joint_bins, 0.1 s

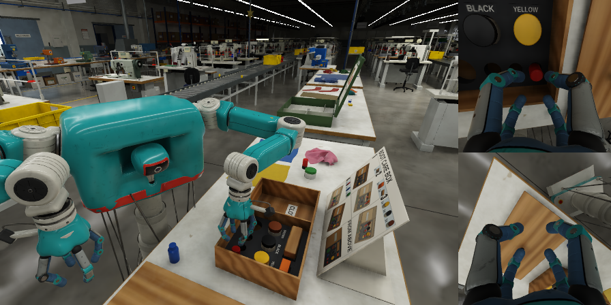R joints 87 72 -72 124 101 -87 -40, 374 -243 202, 1 0 -100, -35 94 0, 48, tips 0 -30 123, 31 0 123, 0 31 123, -31 0 123. L joints 74 48 -70 114 -99 82 63, 414 129 105, 7 -10 -99, 95 -29 9, 43, tips 0 28 123, 28 0 123, 0 -28 124, -28 0 123. Torso joints 445. Base. Camera 817 -185 616, -73 52 -43, 58 81 -1

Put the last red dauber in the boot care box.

128 128 128 128 128 128 128 98 128 128 128 128 128 128 128 128 128 128 128 128 130 136 132 134 135 131 127 89 128 128 128 128 128 128 128 128 128 128 128 128 128 128 128 128
